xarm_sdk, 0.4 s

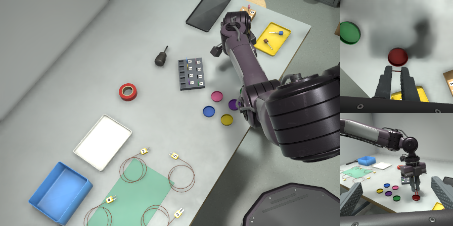R 406 -188 261, 28 96 -7, 96 -28 1, 110. L 561 64 61, 3 -19 -98, 99 10 1, 13. Camera -99 430 1125, 47 -6 -88, -32 -94 -11
right.set_servo_cartesian([405.9, -188.0, 260.7, 169.9, -85.9, 84.1])
right.set_gripper_position(850)
left.set_servo_cartesian([561.0, 63.7, 60.9, 179.7, 11.0, 95.8])
left.set_gripper_position(102)

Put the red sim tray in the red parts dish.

right.set_servo_cartesian([406.1, -188.2, 260.6, 169.1, -85.9, 84.8])
left.set_servo_cartesian([563.7, 64.0, 40.9, 180.1, 10.5, 95.9])
left.set_gripper_position(76)
